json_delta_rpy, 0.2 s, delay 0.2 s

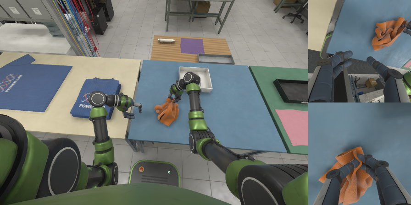R 599 -96 849, 0 -1 -100, 0 -100 1, 0, tips 0 -8 146, 12 3 147, -12 4 147. L 407 140 962, -1 -42 -91, 42 -82 38, 33, tips 0 26 146, 12 -25 146, -12 -25 146. Base. Camera 102 7 1601, 52 5 -85, 9 -100 0

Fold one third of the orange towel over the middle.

{"right": {"position": {"x": -0.6, "y": -0.7, "z": 28.6}, "rotation": {"roll": 0.9, "pitch": -1.3, "yaw": 0.3}}, "left": {"position": {"x": 0.2, "y": -0.8, "z": 0.4}, "grip": 0.28}}
